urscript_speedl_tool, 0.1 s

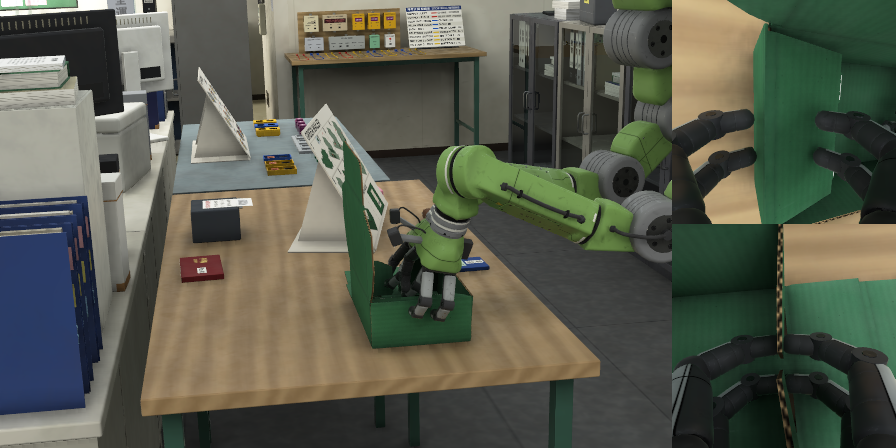R 85 593 1717, -57 82 -3, -5 0 100, 0, tips 19 -8 130, 18 6 131, -18 6 128, -18 -6 128. L 115 543 1500, -29 93 25, -11 -29 95, 47, tips 19 32 131, 18 -31 131, -18 -31 131, -18 34 132. Base. Camera 605, -1 26 97, 100 4 0

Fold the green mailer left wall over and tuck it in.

speedl(in_tool([0.000, 0.000, 0.000, 0.00, 0.00, 0.00]), a=5) # right
rq_move(255) # right
set_thumb([0.000, 0.000, 0.000]) # right
set_index([0.000, 0.000, 0.000]) # right
set_middle([0.000, 0.000, 0.000]) # right
set_ring([0.000, 0.000, 0.000]) # right
speedl(in_tool([0.003, -0.024, 0.065, 0.59, 0.24, 0.13]), a=5) # left
rq_move(160) # left
set_thumb([0.000, 0.000, 0.000]) # left
set_index([0.000, 0.000, 0.000]) # left
set_middle([0.000, 0.000, 0.000]) # left
set_ring([0.000, -0.010, -0.003]) # left
set_base([0.000, 0.000, 0.00])
